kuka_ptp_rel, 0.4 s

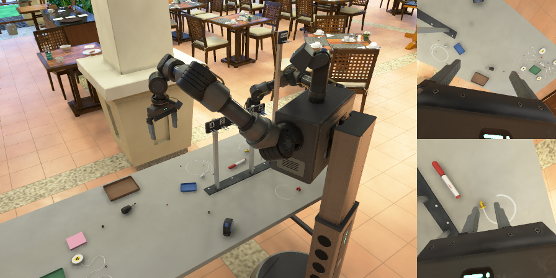R joints 88 38 -119 79 -45 8 -105, 602 -309 124, 13 22 -97, 86 -51 0, 34. L joints -31 147 32 92 -73 45 130, 509 404 523, 0 0 -100, 0 100 0, 110. Torso joints 818. Base. Camera -406 1150 1194, 57 -63 -53, -76 -65 -4

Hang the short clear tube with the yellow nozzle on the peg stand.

R: PTP_REL {A1 -0.75, A2 -1.63, A3 -1.26, A4 -0.48, A5 -0.79, A6 -0.33, A7 -1.40}
L: PTP_REL {A1 0.11, A2 -0.02, A3 0.07, A4 0.17, A5 -0.03, A6 -0.03, A7 0.13}
